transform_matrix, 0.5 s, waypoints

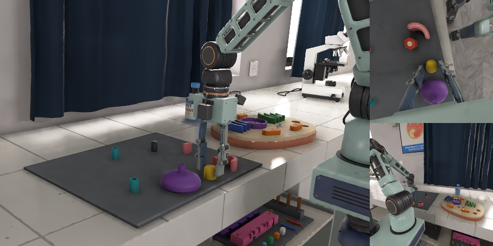R 356 189 45, 0 0 -100, -100 -1 0, 45. Base. Camera -204 952 400, 63 -73 -25, -75 -66 5
matrix: 0.008 -1.000 0.000 0.356 -1.000 -0.008 0.000 0.189 0.000 0.000 -1.000 0.045; gripper: 0.045
base: 0.000 0.000 0.000

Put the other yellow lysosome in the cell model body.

matrix: 0.009 -1.000 0.000 0.355 -1.000 -0.009 0.001 0.189 -0.001 0.000 -1.000 0.045; gripper: 0.026
